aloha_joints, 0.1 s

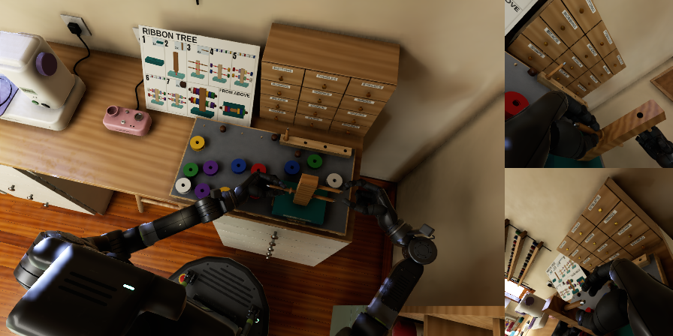R joints 22 33 2 77 115 -76 14, 487 -248 214, -23 97 -1, 97 22 -7, 28, tips 15 25 125, 24 69 126, 7 69 126, -10 40 66, -21 39 59. L joints 7 13 -40 101 -1 -8 107, 445 -74 133, 24 -97 1, -97 -24 3, 0, tips 15 -38 124, 24 -54 126, 6 -51 125, -10 -43 56, -22 -42 51. Torso joints 319. Base. Camera 121 -146 1059, 34 18 -92, 46 -89 0
[0.129, 0.233, -0.692, 1.765, -0.013, -0.136, 1.859, 0.00, 0.015, -0.038, 0.124, 0.024, -0.054, 0.126, 0.006, -0.051, 0.125, -0.010, -0.043, 0.056, -0.022, -0.042, 0.051, 0.389, 0.582, 0.031, 1.339, 2.002, -1.323, 0.252, 0.29, 0.015, 0.025, 0.125, 0.024, 0.069, 0.126, 0.007, 0.069, 0.126, -0.010, 0.040, 0.066, -0.021, 0.039, 0.059, 0.319, 0.000, 0.000, 0.000]

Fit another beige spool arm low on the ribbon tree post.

[0.133, 0.215, -0.694, 1.755, -0.018, -0.140, 1.852, 0.00, 0.016, -0.048, 0.121, 0.022, -0.047, 0.123, 0.006, -0.048, 0.123, -0.010, -0.042, 0.056, -0.022, -0.042, 0.051, 0.389, 0.582, 0.030, 1.340, 2.002, -1.322, 0.252, 0.29, 0.015, 0.026, 0.125, 0.024, 0.068, 0.126, 0.007, 0.069, 0.126, -0.010, 0.040, 0.066, -0.021, 0.039, 0.059, 0.319, 0.000, 0.000, -0.001]
